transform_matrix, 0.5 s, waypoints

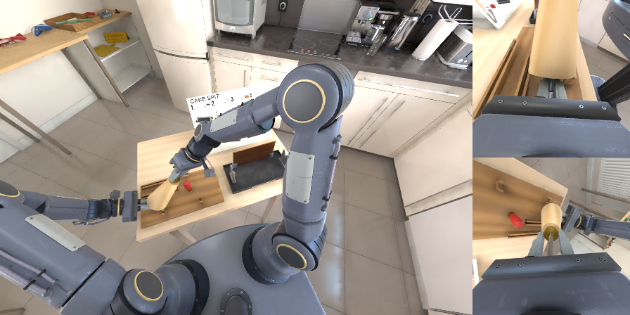R 394 83 946, 0 65 -76, -41 69 59, 29. L 393 211 790, -1 -89 -46, -100 1 0, 9. Base. Camera 42 -23 1475, 55 -20 -81, -34 -94 0
right matrix: -0.911 -0.413 0.003 0.394 -0.311 0.692 0.652 0.083 -0.271 0.593 -0.759 0.946; gripper: 0.029
left matrix: -0.002 -1.000 -0.011 0.393 -0.463 0.011 -0.886 0.211 0.886 0.003 -0.463 0.790; gripper: 0.009
base: 0.000 0.000 0.000

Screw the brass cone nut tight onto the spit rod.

right matrix: -0.915 -0.404 0.005 0.394 -0.304 0.697 0.649 0.085 -0.266 0.592 -0.760 0.946; gripper: 0.024
left matrix: -0.001 -1.000 -0.008 0.393 -0.448 0.007 -0.894 0.211 0.894 0.003 -0.448 0.792; gripper: 0.082
